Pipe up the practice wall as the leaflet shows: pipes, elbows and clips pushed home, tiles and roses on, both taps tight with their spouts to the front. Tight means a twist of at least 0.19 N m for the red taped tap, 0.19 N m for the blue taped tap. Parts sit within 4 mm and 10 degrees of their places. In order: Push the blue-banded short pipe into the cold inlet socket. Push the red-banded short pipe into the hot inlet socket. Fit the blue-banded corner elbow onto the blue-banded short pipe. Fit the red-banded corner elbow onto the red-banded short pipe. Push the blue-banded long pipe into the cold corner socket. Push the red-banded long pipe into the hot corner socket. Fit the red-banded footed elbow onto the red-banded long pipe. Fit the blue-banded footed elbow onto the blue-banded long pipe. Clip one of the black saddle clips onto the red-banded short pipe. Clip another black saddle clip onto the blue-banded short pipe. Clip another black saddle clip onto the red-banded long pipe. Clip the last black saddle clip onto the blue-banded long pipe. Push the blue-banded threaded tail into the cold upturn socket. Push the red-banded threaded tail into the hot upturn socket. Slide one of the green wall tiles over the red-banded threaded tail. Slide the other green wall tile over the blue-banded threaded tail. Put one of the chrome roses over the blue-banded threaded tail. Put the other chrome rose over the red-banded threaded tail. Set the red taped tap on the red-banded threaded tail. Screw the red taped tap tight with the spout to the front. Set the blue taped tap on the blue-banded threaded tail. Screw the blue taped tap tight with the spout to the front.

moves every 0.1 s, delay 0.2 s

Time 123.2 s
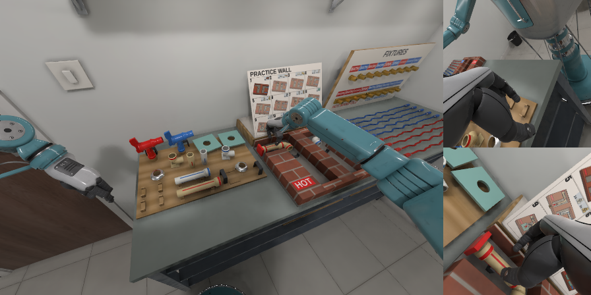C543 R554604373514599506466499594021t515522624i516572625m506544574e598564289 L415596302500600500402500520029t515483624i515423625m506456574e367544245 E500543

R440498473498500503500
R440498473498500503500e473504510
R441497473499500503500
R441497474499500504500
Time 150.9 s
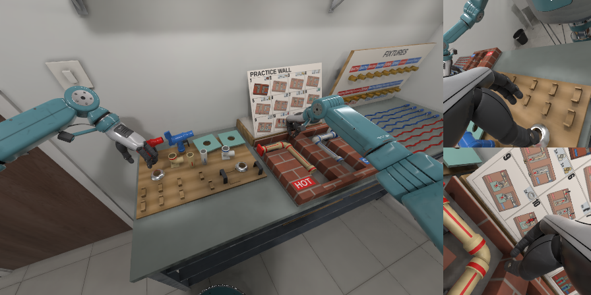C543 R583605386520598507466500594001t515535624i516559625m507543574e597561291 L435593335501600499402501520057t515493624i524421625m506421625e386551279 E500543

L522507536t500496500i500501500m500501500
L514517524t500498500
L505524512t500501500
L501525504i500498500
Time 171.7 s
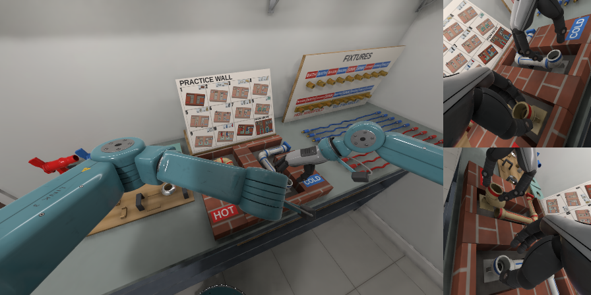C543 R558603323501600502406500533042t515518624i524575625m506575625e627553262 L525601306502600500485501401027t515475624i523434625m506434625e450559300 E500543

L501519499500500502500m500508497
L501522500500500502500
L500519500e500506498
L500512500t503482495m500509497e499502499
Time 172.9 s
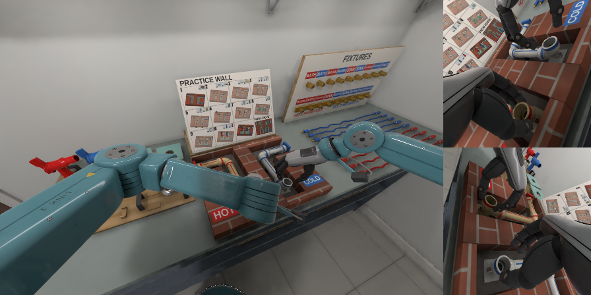C543 R558603324501600502406500533042t515518624i524575625m506575625e627553262 L525611308500600500485500401027t515477624i523435626m506435625e449562300 E500543

L497501508509500503500
L498501506t502480495i499508497m500507497
L499501503
L500501500496499499500
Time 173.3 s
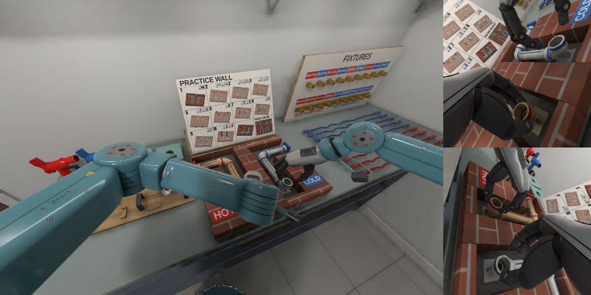C543 R558603324501600502406500533042t515518624i524575625m506575625e627553263 L524611312497600508484508402027t515477624i524435626m506435625e449562300 E500543

L501500496491499497500
L501500496493500497500
hold
hold
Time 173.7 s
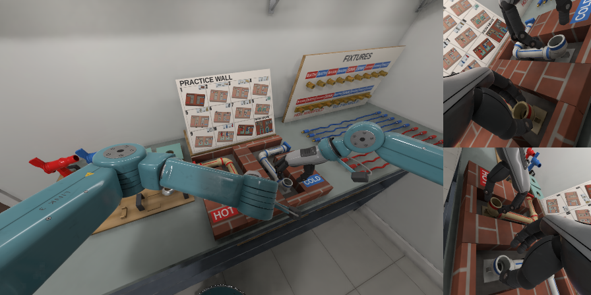C543 R558603324501600502406500533042t515518624i524575625m506575625e627553262 L524611311499600501486501401027t515475624i524434625m507433626e449562299 E500543

L501501499t502487497i499508498m499507498
L500501500t501496499i500503499m500503499
L500501500t500501500i500499500m500499500
L501499500t500501500
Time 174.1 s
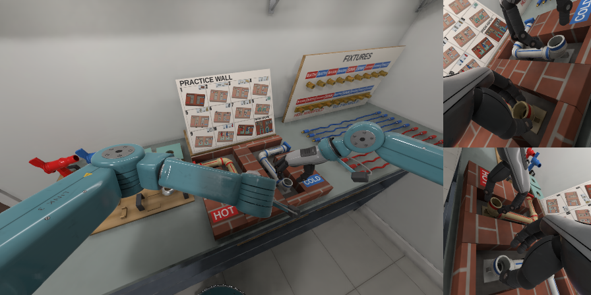C543 R558603324501600502406500533042t515518624i524575625m506575625e627553262 L524611311500600501485501401027t515475624i524433625m506433626e448563300 E500543

L501491500t500501500i500498500m500498500
L500481500t500502500i500498500m500498500e501488504
Re500497501 L500478500t500505500i500494500m500493500e501486504
L500482500i500494500
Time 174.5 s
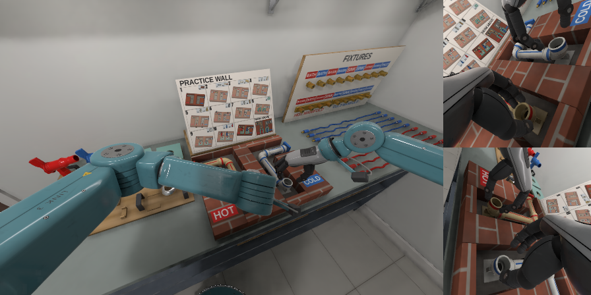C543 R558603324501600502406500533042t515518624i524575625m506575625e627553262 L524609311500600500485500401031t515477624i524431625m506431626e448562300 E500543

L500490500m500496500
hold
L500500500
hold
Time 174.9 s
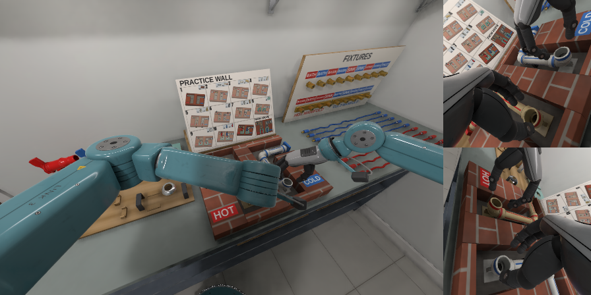C543 R558603324501600502406500533042t515518624i524575625m506575625e627552262 L524603311500600500485500401042t515482624i524425625m506424626e448558301 E500543

L497500500500501500500t500496500i499503500m500504499
L484500500500505500500t500494500i499505500m500506499
L468501500500510500500i500505500m500505500
L452501500500515500500t500496500i500504500m500504500e439495498
L443502500499519500500t501497500m500501500e425492491
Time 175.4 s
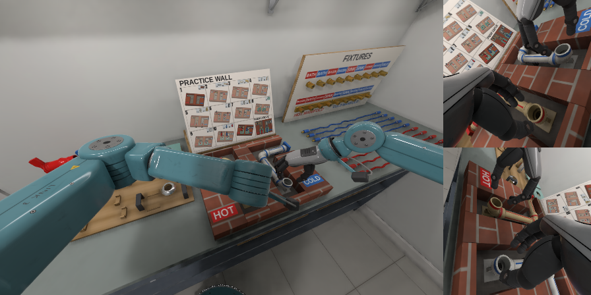C543 R558603324501600502406500533042t515518624i524575625m506575625e627552262 L519603311500600500480500402034t515478624i524429625m506429625e444558301 E500543

L438502500499520501500t501488497i499506498m500505498e418491481
L437501499500520501500t500499500i500501500m500501500e419490470
L438501499500521500500t500494499i500504500m500504500e423486460
L438502500499521500500t499505501i500498501m500499501
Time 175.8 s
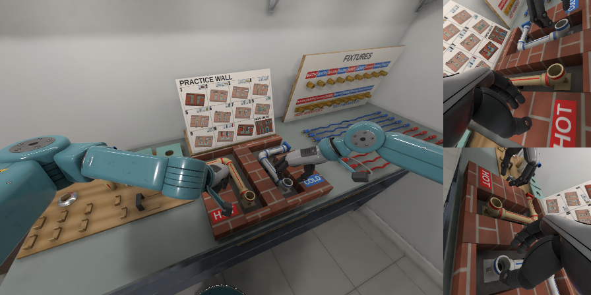C543 R558603323501600502406500533042t515518624i524575625m506575625e627552262 L495603311500600500454500411021t516470623i523434624m506433624e415555297 E500543

L437502500499520501500t500504501
L437501500499520501500
L437501500500520500500
L437502501500520500500
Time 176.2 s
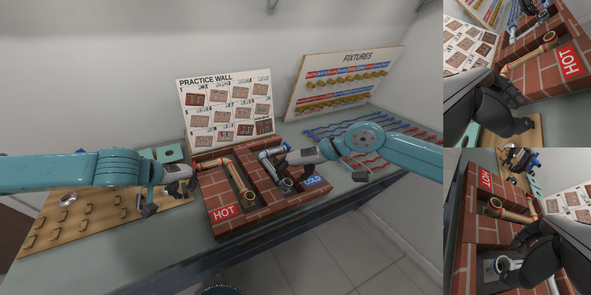C543 R558603323501600502406500533042t515518624i524575625m506575625e627552262 L468604310499600500430499429025t515473624i523433625m506433625e384549277 E500543

L438502501500520501500
L442502500499520501500
L453501500499516501500
L467501500500511501500
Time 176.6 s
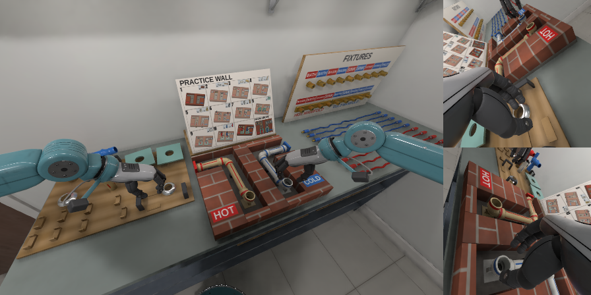C543 R558603323501600502406500533042t515518624i524575625m506575625e627552262 L442604310500600500412500452027t515474624i523432625m506433625e369544254 E500543

L483501500500506501500
hold
L500501500499501500500
hold
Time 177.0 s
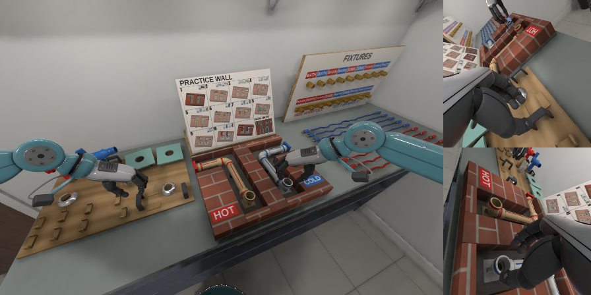C543 R558603323501600502406500533042t515518624i524575625m506575625e627552262 L430604310500600501407500464027t515474624i523432625m506433625e367543247 E500543

L500500500
L500501500
L500511500
L501521499
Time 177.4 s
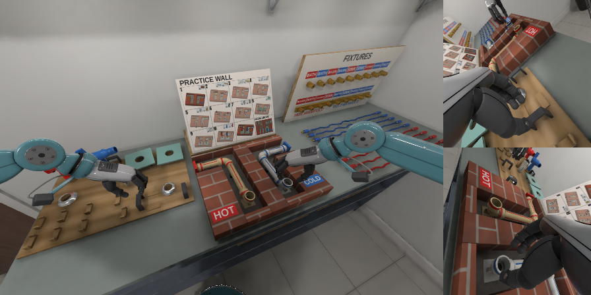C543 R558603323501600502406500533042t515518624i524575625m506575625e627552262 L430605310500600500406500465027t515474624i523432625m506433625e367543247 E500543

L501524499
L500520500
L500512500
hold
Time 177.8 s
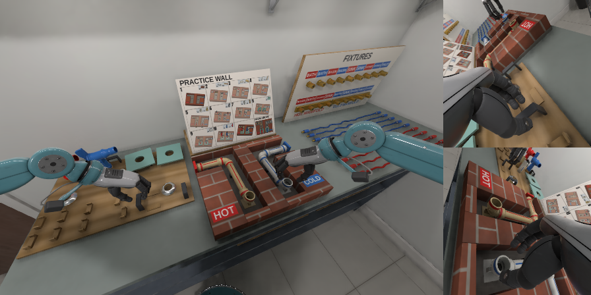C543 R558603323501600502406500533042t515518624i524575625m506575625e627552262 L431613310500600500406500465027t515474624i523432625m506433625e368545248 E500543

hold
Lt500497500i501502500m500502500
Lt500495500i501505500m500505500
Lt500495500i500505500
Lt500496500i500505500m500505500
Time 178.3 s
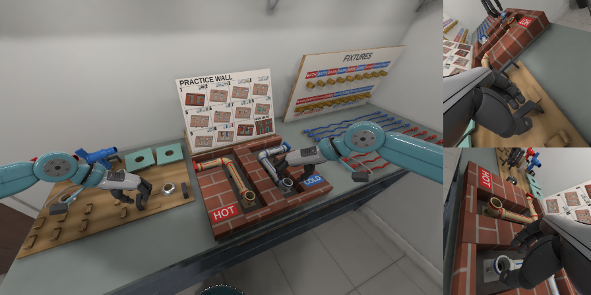C543 R558603323501600502406500533042t515518624i524575625m506575625e627552262 L431615310500600500406500465024t515473624i524434625m506434625e368546249 E500543

Lt500496500i500505500m500505500
Lt500496500i500505500m500505500
Lt499500500i500502500m500501500
Lt500496498i499502499m500501499
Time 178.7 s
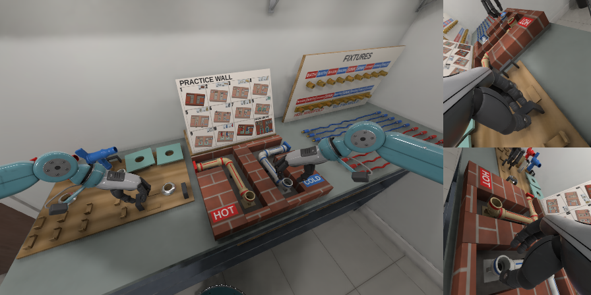C543 R558603323501600502406500533042t515518624i524575625m506575625e627552262 L431615310500600500406500465014t516468625i524440626m506440625e368546249 E500543

Lt501491497i499503498m500503498
hold
hold
L501491500
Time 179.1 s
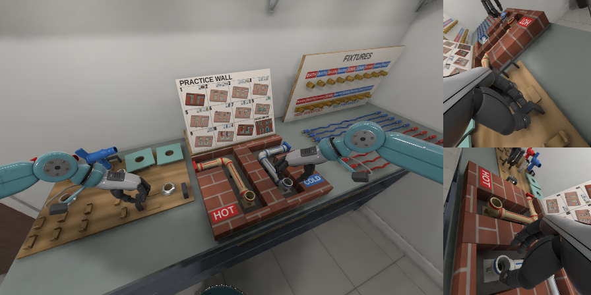C543 R558603323501600502406500533042t515518624i524575625m506575625e627552262 L431615310500600500406500465012t515467624i524440625m507440625e368546249 E500543

L503483502i499504499
L511483508e503493511
L521489515e508496524
L533489524
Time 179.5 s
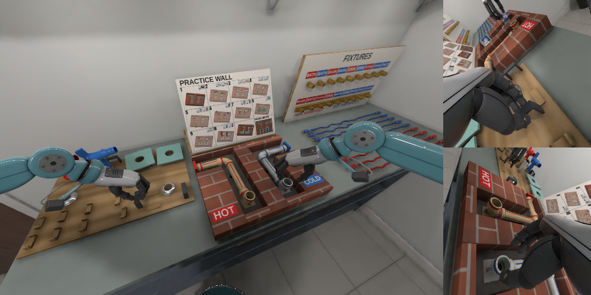C543 R558603323501600502406500533042t515518624i524575625m506575625e627552262 L431610311500600500406500465012t515467624i524440625m507440625e368545249 E500543

L543487530
L548486534
L549488535
L549490535
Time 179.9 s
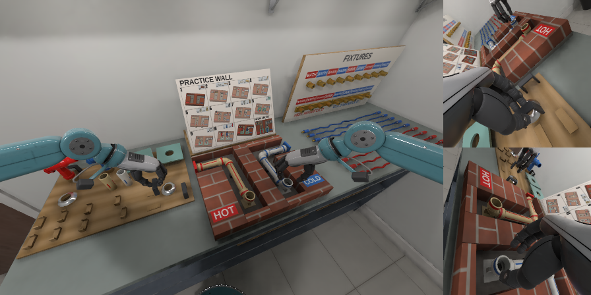C543 R558603323501600502406500533042t515518624i524575625m506575625e627552262 L447605322499600499406499465012t515467624i524440625m507440625e373544263 E500543

L550492535501500500500e539497543
L550494536e543497540
L549496535e547499536
L545497532e545501529
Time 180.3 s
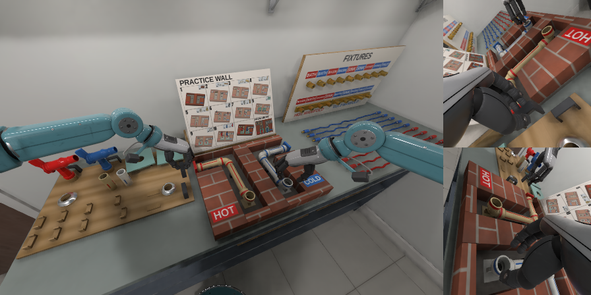C543 R558603323501600502406500533042t515518624i524575625m506575625e627552262 L468601337499600499406499465012t515467624i523440625m507440625e388544283 E500543

L537499526e539502522
L524505517502501500500
L512510510
L504509504
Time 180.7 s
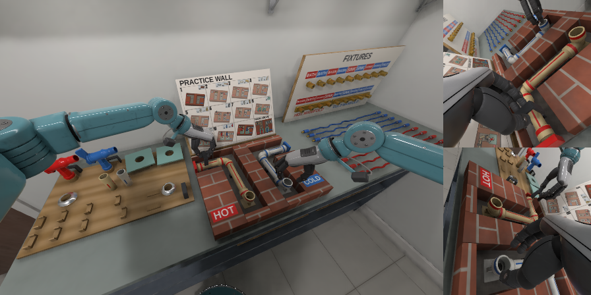C543 R558603323501600502406500533042t515518624i524575625m506575625e627552262 L485600349499600499406499465012t515467624i523440625m507440625e407544296 E500543

hold
hold
hold
hold
hold
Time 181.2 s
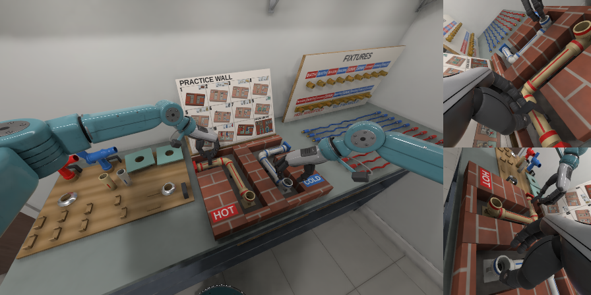C543 R558603323501600502406500533042t515518624i524575625m506575625e627552262 L487603351499600501406499466012t515467624i523440625m507440625e411546297 E500543

L499500500
hold
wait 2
L499507500500499497500t501488497i500506499m499506498
L498514500501498495500t501482494i499509497m499509496
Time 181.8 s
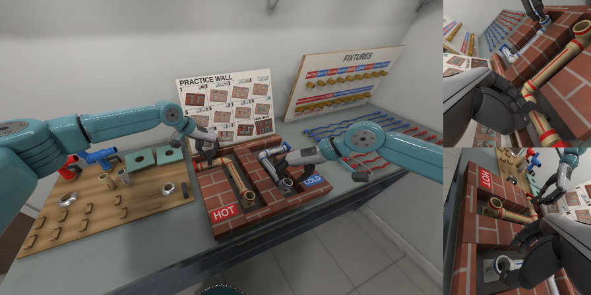C543 R558603323501600502406500533042t515518624i524575625m506575625e627552262 L487603351499600501406499466012t515467624i523440625m507440625e411546297 E500543

L498516500t501482494
L499514500t502481494i498509497m499510496
L500513500
L500512500t502486496i499507498m500507497
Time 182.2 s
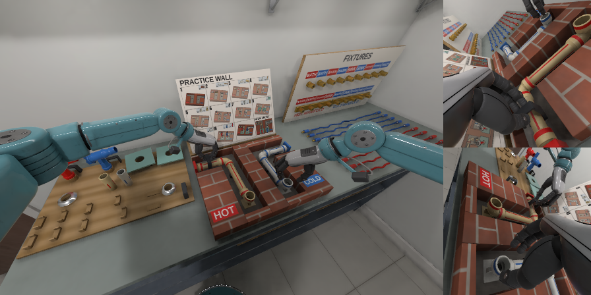C543 R558603323501600502406500533042t515518624i524575625m506575625e627552262 L487608351503600502407504464011t515467624i524441625m506441625e409549296 E500543

L500508500t500495499i500503499m500502499
L500504500t499501500i500500499m500499500
Lt500501500i500499500m500499500
L500500500t500502500i500498500m500498500
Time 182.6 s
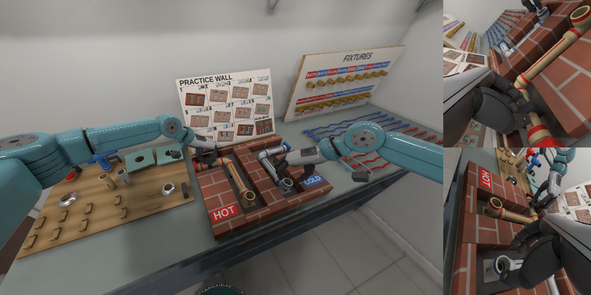C543 R558603323501600502406500533042t515518624i524575625m506575625e627552262 L486612351503600502407504464012t515467625i524440625m506440625e410552296 E500543

L500495500t500502499i500498500m500498499
L500489500t500496499i499502499m500502499
Lt501488497i499506499m500506498
Lt502482495i498509498m500509497
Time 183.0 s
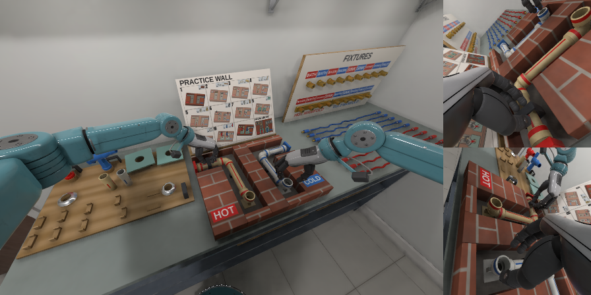C543 R558603323501600502406500533042t515518624i524575625m506575625e627552262 L487611351503600502407504464016t515469624i524438625m506438625e410552296 E500543

Lt500500501i500502501m500502501
Lt499504503i501501501m500501502
Lt499505503i501502501m500501502
L500501500t499499501i500504500m500504500
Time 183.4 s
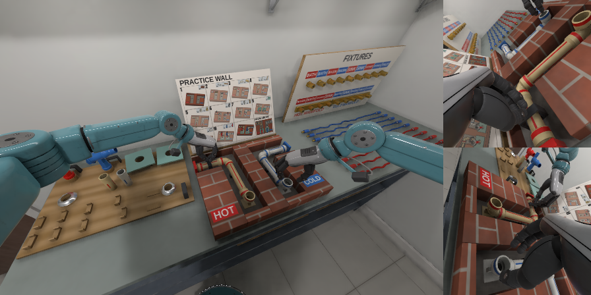C543 R558603323501600502406500533042t515518624i524575625m506575625e627552262 L487610351503600502407504464000t516459623i523444625m506444624e409551296 E500543

L500505500t500495500i500505500m500505500
L500509500t500496500i500503500m500502500
L500507500t501492497i499504498m500503498
L499504500499500500500t501486494i498507497m500506497
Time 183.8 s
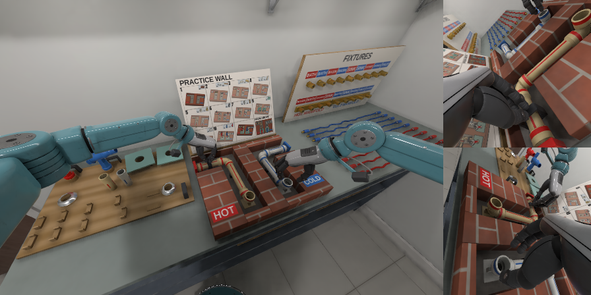C543 R558603323501600502406500533042t515518624i524575625m506575625e627552262 L487611351503600502407504464000t515459625i524448626m506448625e410551296 E500543

L499504500t502485494
Lt501489497i499505499m500504499
L500502500t501490497
L500493500e499492501
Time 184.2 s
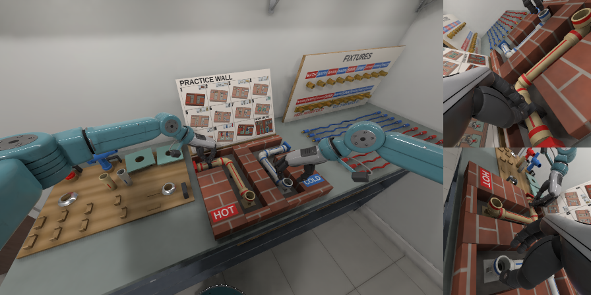C543 R558603324501600502406500533042t515518624i524575625m506575625e627552263 L487611351504600501407504464000t515458624i524450625m507450624e410552296 E500543

L500483500t501491497i499503499m499503499e498487501
L501477500t500496498i499501499m499500499
L500479499t500504500i500492501m500494500
L500488500t500509500i500493499m500490500
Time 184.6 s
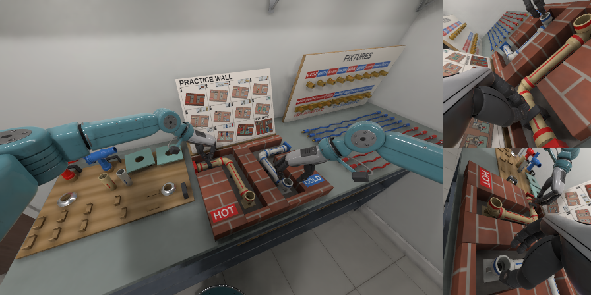C543 R558603323501600502406500533042t515518624i524575625m506575625e627552262 L486607351504600501407504464000t515457624i524450625m506450625e409549296 E500543

Li501490501
L500500500i500495500m500495501
hold
R497500500t500504500i500497500m500498500 L497499500
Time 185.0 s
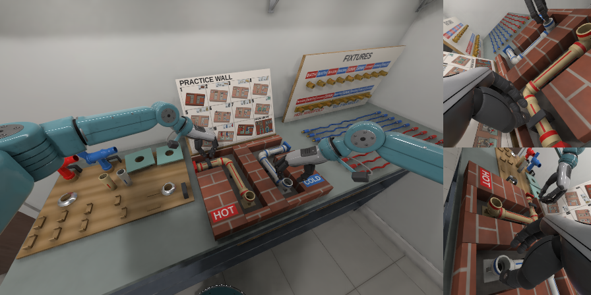C543 R558603323501600502406500533042t515518624i524575625m506575625e627552262 L486603351504600501407504464010t515465624i524441626m506441625e409547296 E500543

R485500500500497500500t500506500i500495500m500496500 L483498499
R469500499499493500500t500506500i500495500m500496500 L466497498
R453501499499490500500t500505500i500495500m500496500 L449496497500500501500e468497482
R444501499500488500500i500499500m500499500 L439496496e464496477
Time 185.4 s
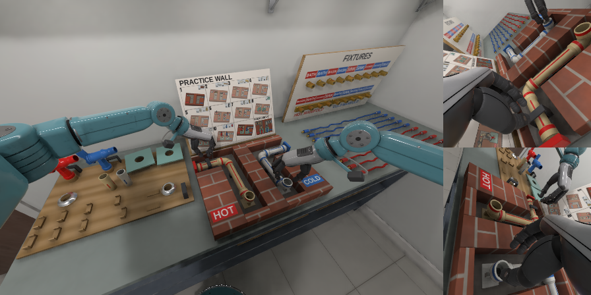C543 R554603323501600502405500530034t515522624i524572625m506572625e626552264 L482602350504600501407504464012t515466624i524440625m506440625e406547295 E500543

R440501498500487500500t501511498i499495499m500495499 L435494496e464498473
R439501498500487500500t500501500i500499500m501500500 L434495496499500501500e469499474
R438501498499487501500t501507498i499495499m500496499 L434494496e473497475
R439501499500487501500t500495501i500501501m500500501 L434494497499500502500
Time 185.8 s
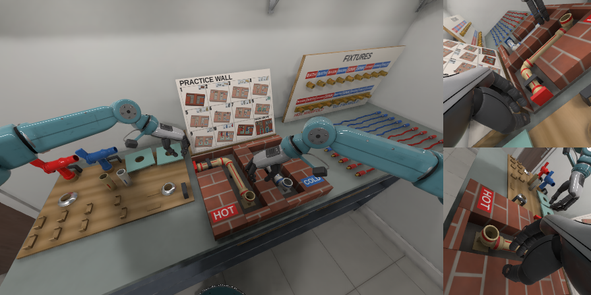C543 R530603323501600501401501513022t515530624i524567625m506568625e614556279 L456600349503600502407503464012t515466624i524440625m506440625e392546286 E500543

R439501498500487500500e450502530 L435494497
R439501498500487500500 L439495496
R439501498500487501500 L450496496499500501500
R439501498500487501500 L465498498
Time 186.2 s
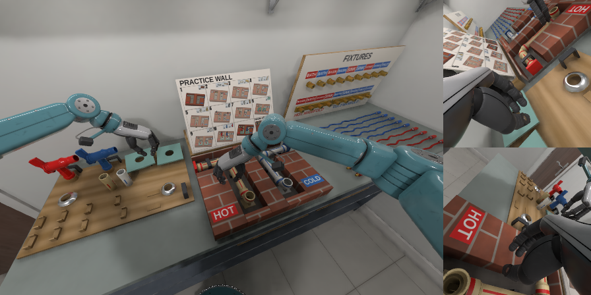C543 R504604322501600500400501493025t515527624i523567626m506568625e594559293 L428597347501600501407501464012t515466624i524440625m506440625e382545275 E500543

R441501498500487501500 L482499499
R444501499500488500500
R455501498500490500500e450495502
R468500499501493501500
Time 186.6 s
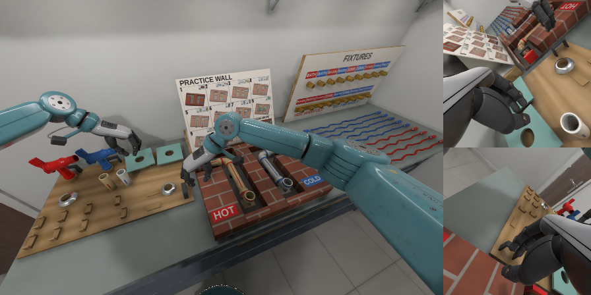C543 R478604321500600500403500474026t515526625i524568626m506568625e568560300 L415596346501600500407501464012t515466624i524440625m506440625e379545271 E500543

R484500500501497501500
R495500500
hold
hold
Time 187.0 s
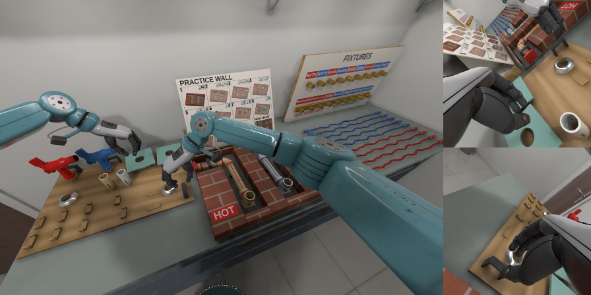C543 R467605321500600500406500466026t515526625i524568626m506568625e552558301 L415596346500600500407500464012t515466624i524440625m506440625e379545271 E500543

hold
hold
R501511501
R501521502
R500524501
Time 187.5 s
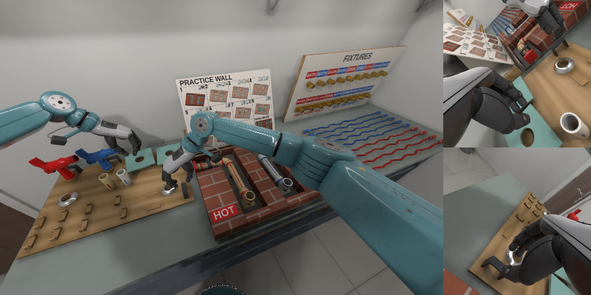C543 R467605321500600500406500466026t515526625i524568626m506568625e552559301 L416596346500600500407500464012t515466624i524440625m506440625e379545271 E500543

R500521500500500499500e498505498
R500512499e499500500
R500504500500500500500e500499500
hold
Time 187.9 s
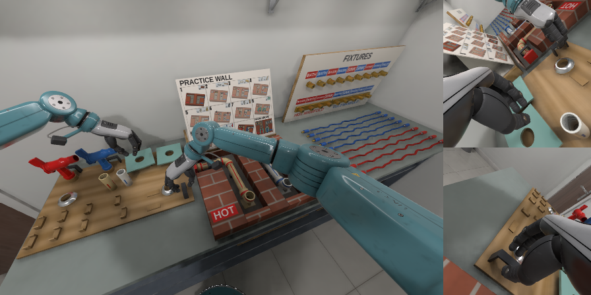C543 R467614321500600500406500466026t515526625i524568626m506568625e551562300 L416596346500600500407500464012t515466624i524440625m506440625e379545271 E500543

Rt500504500i500496500m500497500
Rt500506500i500494500m500495500
Ri500493500m500495500
Rt500505500i500493500m500495500
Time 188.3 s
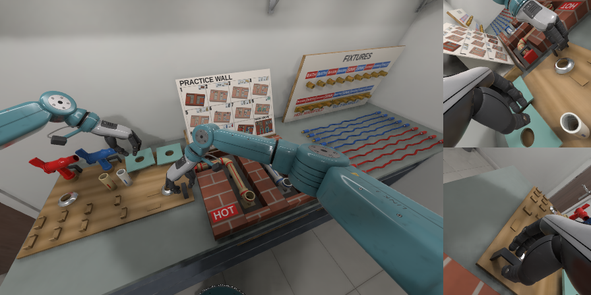C543 R467615321500600500406500466025t515527625i524567626m506567625e551562300 L416596346500600500407500464012t515466624i524440625m506440625e379545271 E500543

Rt500505500i500493500m500495500
Rt499500500i500498499m500494500
Rt500503499i500497499m500499499
Rt501508497i499496498m500498498
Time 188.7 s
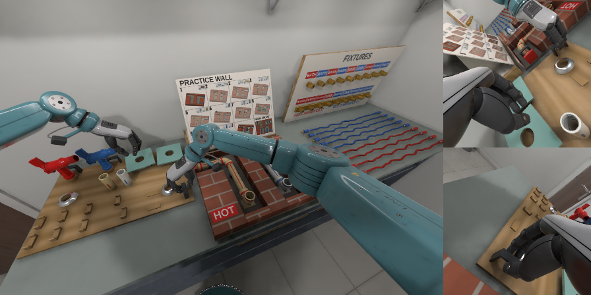C543 R467615321500600500406500466013t515532625i524559626m506561626e551562300 L416596346500600500407500464012t515466624i524440625m506440625e379545271 E500543

Rt501511497i499495499
Rm500497498
Ri499494498
R501498500500501500500t501508498
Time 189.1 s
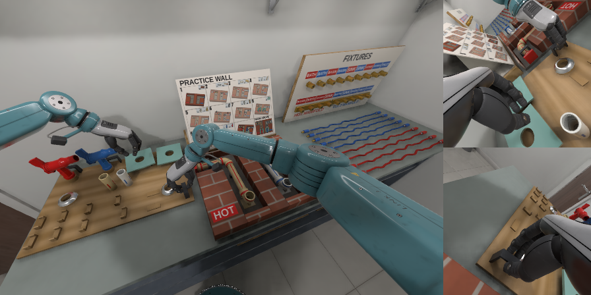C543 R467615321500600500406500466012t515532624i524559626m507560625e551562300 L416596346500600500407500464012t515466624i524440625m506440625e379545271 E500543

R504489502500504500500
R509478505500508500500
R518469510500517500500
R528467515500526500500
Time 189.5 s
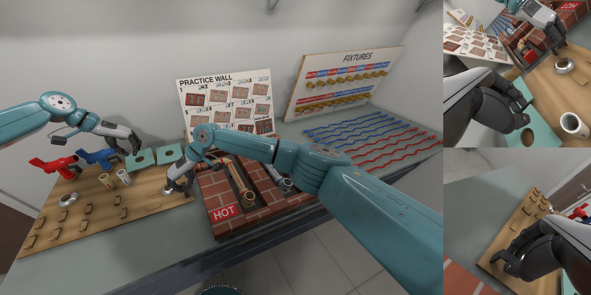C543 R468613321500600500405500468012t515532624i524558626m507560625e552561300 L416596346500600500407500464012t515466624i524440625m506440625e379545271 E500543

R536476519500533500500
R539489521499536500500e548485497
R540497521499538500500
R540499521500538500500
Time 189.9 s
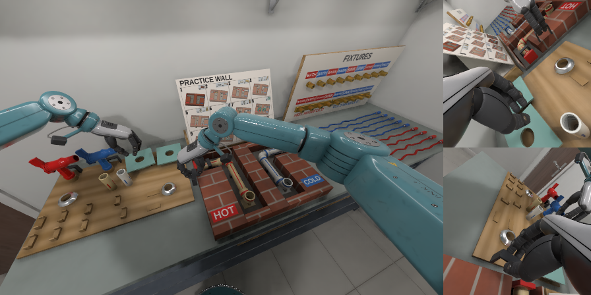C543 R478601327500600500400500503012t515532624i524558626m507560625e568555302 L416596346500600500407500464012t515466624i524440625m506440625e379545271 E500543

R540500521500538500500
R541500521499538500500
R541500521499538500500
R540500521500538500500
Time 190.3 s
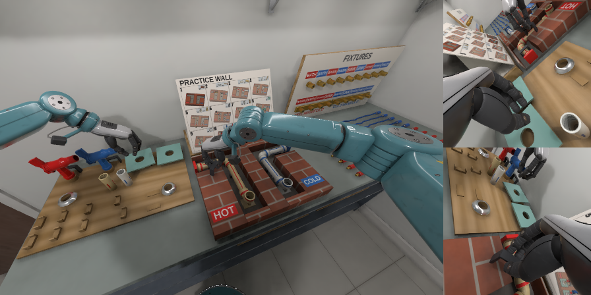C543 R496600337500600500417500555012t515532624i524558626m507560625e584551299 L416596346500600500407500464012t515466624i524440625m506440625e379545271 E500543

R540501521500538500500
R540501522500539500500e507499497
R540500522500539500500e503497499
R540499522500538499500t502509498m499497500
